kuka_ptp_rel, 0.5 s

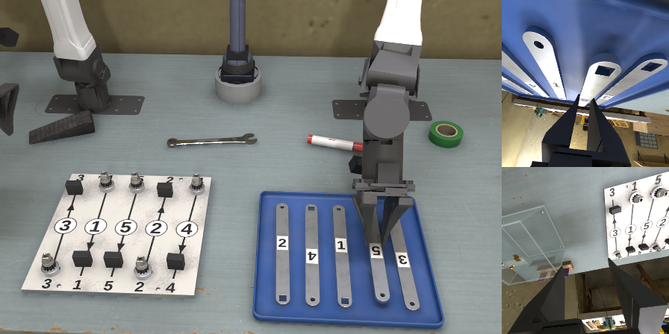R joints -10 6 87 73 87 -8, 369 -353 991, 26 0 -97, 2 100 1, 75. L joints 12 4 130 4 98 8, 442 234 849, 67 -1 -74, 2 100 1, 19. Camera 992 74 1468, -75 -4 -66, -4 100 -1

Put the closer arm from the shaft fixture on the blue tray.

L: PTP_REL {A1 0.29, A2 2.29, A3 1.51, A4 -5.10, A5 -0.02, A6 0.38}
L: GRIP(9.4)
